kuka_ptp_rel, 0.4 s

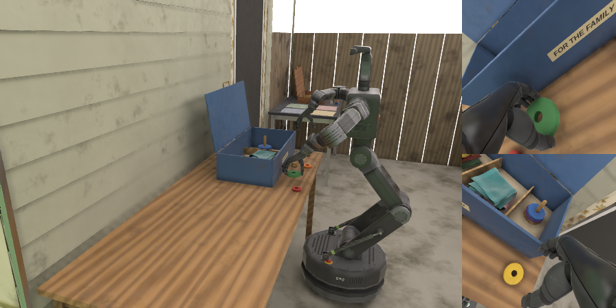R joints 84 67 -85 139 64 -84 73, 337 -219 977, -21 0 -98, 98 0 -21, 87, tips 15 -4 124, 21 98 125, 4 98 125, -12 98 122, -28 98 106. L joints 59 75 -99 138 16 -63 85, 312 261 833, -3 0 -100, -100 -1 3, 75, tips 15 -4 125, 21 -93 126, 4 -94 125, -12 -90 121, -27 -91 109. Torso joints 318. Base. Camera -21 2176 1572, 33 -89 -31, -94 -35 1

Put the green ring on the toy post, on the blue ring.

R: PTP_REL {A1 0.05, A2 0.01, A3 0.04, A4 0.00, A5 0.07, A6 -0.03, A7 -0.02}
R: GRIP(86.4)
L: PTP_REL {A1 12.64, A2 1.53, A3 5.65, A4 3.47, A5 23.61, A6 -6.58, A7 -10.12}
L: GRIP(60.4)
L: SET_ring({ring_x -0.1, ring_y 1.0, ring_z 0.0})
